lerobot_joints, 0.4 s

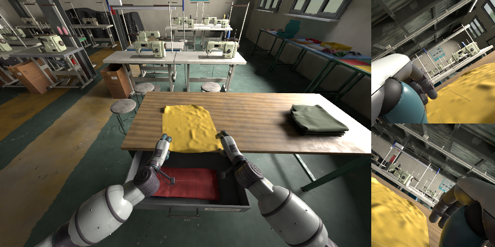R joints 11 40 -21 124 -23 -32 58, 622 -203 865, 66 11 -75, 74 12 67, 55, tips 21 18 153, 30 93 154, 6 93 154. L joints 23 41 -43 126 -39 -49 72, 597 102 868, 67 -10 -74, -73 9 -67, 50, tips 22 -23 153, 30 -93 154, 6 -93 154. Torso joints 501. Base. Head 0 45. Camera 180 0 1472, 71 0 -71, 0 -100 0
{"right_j1.pos": 11.5, "right_j2.pos": 39.9, "right_j3.pos": -21.2, "right_j4.pos": 123.7, "right_j5.pos": -23.4, "right_j6.pos": -31.9, "right_j7.pos": 57.7, "right_grip.pos": 46, "right_thumb_x.pos": 21.2, "right_thumb_y.pos": 17.6, "right_thumb_z.pos": 153.3, "right_index_x.pos": 29.8, "right_index_y.pos": 93.2, "right_index_z.pos": 154.5, "right_middle_x.pos": 6.2, "right_middle_y.pos": 93.0, "right_middle_z.pos": 154.2, "left_j1.pos": 22.9, "left_j2.pos": 40.5, "left_j3.pos": -43.4, "left_j4.pos": 126.4, "left_j5.pos": -38.9, "left_j6.pos": -49.4, "left_j7.pos": 71.6, "left_grip.pos": 42, "left_thumb_x.pos": 21.6, "left_thumb_y.pos": -23.1, "left_thumb_z.pos": 152.8, "left_index_x.pos": 29.8, "left_index_y.pos": -93.2, "left_index_z.pos": 154.3, "left_middle_x.pos": 5.9, "left_middle_y.pos": -93.3, "left_middle_z.pos": 154.3, "t1.pos": 501.0, "forward.pos": 0.0, "left.pos": 0.0, "turn_left.pos": 0.0, "pan.pos": 0.0, "tilt.pos": 45.0}

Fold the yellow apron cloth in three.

{"right_j1.pos": 30.2, "right_j2.pos": 47.2, "right_j3.pos": -31.5, "right_j4.pos": 124.7, "right_j5.pos": 2.4, "right_j6.pos": -52.8, "right_j7.pos": 49.5, "right_grip.pos": 43, "right_thumb_x.pos": 21.2, "right_thumb_y.pos": 22.6, "right_thumb_z.pos": 153.3, "right_index_x.pos": 29.8, "right_index_y.pos": 93.4, "right_index_z.pos": 154.5, "right_middle_x.pos": 6.2, "right_middle_y.pos": 93.1, "right_middle_z.pos": 154.2, "left_j1.pos": 34.7, "left_j2.pos": 37.9, "left_j3.pos": -43.4, "left_j4.pos": 128.5, "left_j5.pos": -13.8, "left_j6.pos": -70.1, "left_j7.pos": 58.4, "left_grip.pos": 42, "left_thumb_x.pos": 21.7, "left_thumb_y.pos": -22.8, "left_thumb_z.pos": 152.9, "left_index_x.pos": 29.8, "left_index_y.pos": -93.3, "left_index_z.pos": 154.2, "left_middle_x.pos": 6.0, "left_middle_y.pos": -93.5, "left_middle_z.pos": 154.3, "t1.pos": 501.2, "forward.pos": 0.3, "left.pos": 0.1, "turn_left.pos": 0.0, "pan.pos": 0.0, "tilt.pos": 45.0}
